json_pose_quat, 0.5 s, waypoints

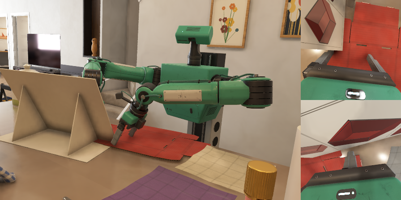R 690 -48 951, 10 3 -99, 30 -95 0, 0. L 619 94 940, 14 -42 -90, -96 -29 -1, 110. Base. Camera 1220 814 1286, -70 -68 -20, -70 71 6
{"right": {"position": [0.690, -0.048, 0.951], "rotation": [0.007, -0.987, -0.152, -0.051], "gripper": 0.000}, "left": {"position": [0.619, 0.094, 0.940], "rotation": [0.131, 0.783, -0.579, 0.186], "gripper": 0.110}, "base": [0.000, 0.000, 0.000]}

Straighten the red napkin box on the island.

{"right": {"position": [0.690, -0.047, 0.943], "rotation": [0.008, -0.987, -0.151, -0.052]}, "left": {"position": [0.619, 0.094, 0.935], "rotation": [0.129, 0.785, -0.578, 0.184]}}
